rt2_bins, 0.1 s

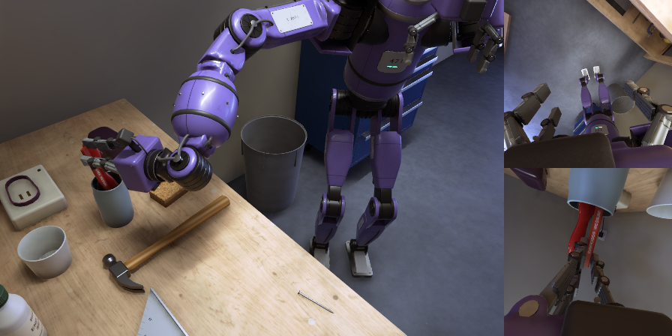R 581 -740 209, -32 -93 -20, 95 -32 -4, 14. L 413 -11 369, 0 0 -100, 0 -100 0, 128. Camera 1200 -358 739, -75 -5 -66, -7 100 0

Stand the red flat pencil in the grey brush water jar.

0 129 130 121 128 128 128 236 128 128 128 128 128 128 0
